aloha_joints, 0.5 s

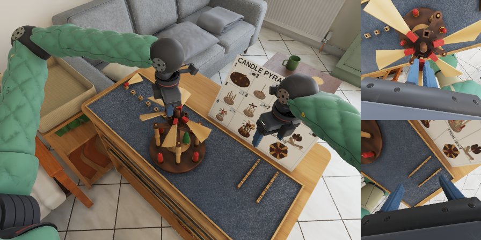R joints 127 39 -115 108 -64 82 4, 717 -143 988, 0 0 -100, 84 -55 0, 80. L joints 110 49 -84 123 113 -100 -136, 584 154 1022, -1 0 -100, -55 -84 1, 11. Torso joints 452. Camera 245 -160 1566, 48 38 -79, 63 -77 2
[1.921, 0.847, -1.473, 2.146, 1.966, -1.739, -2.376, 0.10, 2.215, 0.687, -2.006, 1.882, -1.116, 1.429, 0.067, 0.73, 0.452]

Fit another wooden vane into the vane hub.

[1.914, 0.851, -1.473, 2.149, 1.960, -1.737, -2.385, 0.00, 2.215, 0.686, -2.006, 1.882, -1.116, 1.429, 0.067, 0.73, 0.452]
